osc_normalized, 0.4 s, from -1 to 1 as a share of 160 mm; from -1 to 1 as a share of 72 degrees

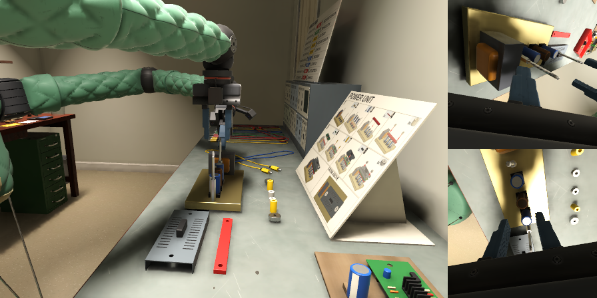R 797 3 967, 0 0 -100, 100 -5 0, 40. L 804 131 910, -4 -73 -68, -4 -68 73, 0. Camera 841 -711 1107, -4 97 -24, 100 4 1

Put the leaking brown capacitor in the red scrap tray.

[0.000, 0.001, -0.195, 0.000, 0.000, 0.000, 0.28, -0.002, -0.024, -0.048, 0.000, 0.000, 0.000, 1.00]
